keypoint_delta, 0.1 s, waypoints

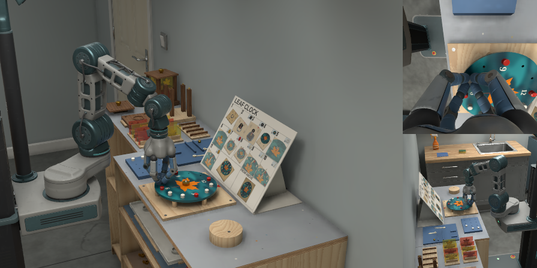R -141 816 1609, 0 100 0, 94 0 -35, 8, tips 0 -13 157, 13 0 157, 0 14 157, -14 0 157. Base. Camera 871, 0 38 93, 100 0 0

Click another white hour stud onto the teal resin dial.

R500493500508500497492500503t500507497i488500494m500489494r511500494 B500500500
